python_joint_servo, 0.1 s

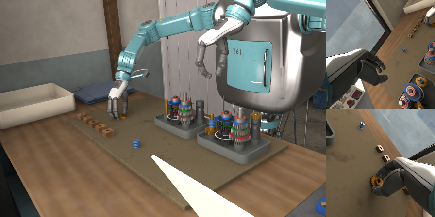R joints 79 63 -92 99 61 -37 26, 542 -303 826, 0 0 -100, 93 38 0, 34, tips 15 20 125, 24 69 126, 6 68 125. L joints 101 49 -76 120 70 -79 52, 497 150 1054, 0 0 -100, -94 34 0, 16, tips 15 -31 124, 24 -62 125, 6 -62 125. Torso joints 271. Base. Camera 1048 652 1227, -57 -75 -34, -78 62 -6
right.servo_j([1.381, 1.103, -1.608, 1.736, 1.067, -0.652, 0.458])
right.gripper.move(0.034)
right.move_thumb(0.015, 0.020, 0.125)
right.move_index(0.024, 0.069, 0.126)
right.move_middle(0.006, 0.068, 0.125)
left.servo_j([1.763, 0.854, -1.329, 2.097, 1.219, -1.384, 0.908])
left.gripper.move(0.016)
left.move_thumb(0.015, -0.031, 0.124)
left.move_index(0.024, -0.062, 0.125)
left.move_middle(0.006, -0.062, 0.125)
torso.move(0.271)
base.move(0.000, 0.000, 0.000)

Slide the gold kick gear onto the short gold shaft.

right.servo_j([1.391, 1.110, -1.603, 1.748, 1.075, -0.665, 0.455])
right.gripper.move(0.019)
right.move_thumb(0.016, 0.031, 0.123)
right.move_index(0.023, 0.063, 0.124)
right.move_middle(0.006, 0.064, 0.124)
